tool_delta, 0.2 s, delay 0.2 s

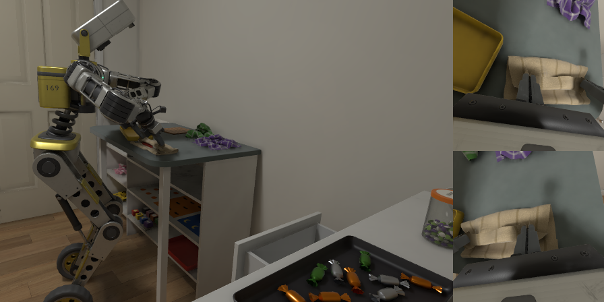R -273 298 1352, 35 77 53, 76 10 -65, 2. L -386 298 1468, 59 77 23, 57 -20 -80, 2. Base. Camera 1142, 2 23 97, 100 -7 0

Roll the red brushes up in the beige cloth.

R526501475501500499498 L525504475500500500503 B500500500
